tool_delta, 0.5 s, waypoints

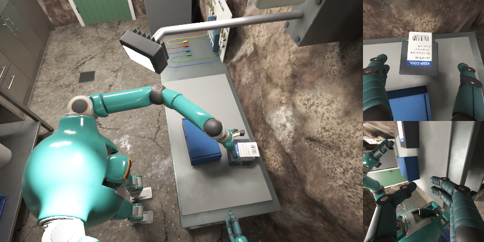R 171 867 54, -13 51 85, 7 86 -50, 28, tips 0 -23 145, 12 22 147, -12 22 147. L 238 851 358, 58 82 0, 1 0 -100, 126, tips 0 80 142, 12 -79 144, -12 -79 144. Base. Camera 1005, -3 86 51, 100 3 0

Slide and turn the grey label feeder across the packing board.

R500500500500500500501t500500500i500501500m500500500 L476487580501500499500t500500500i500500500m500501500 B500500500
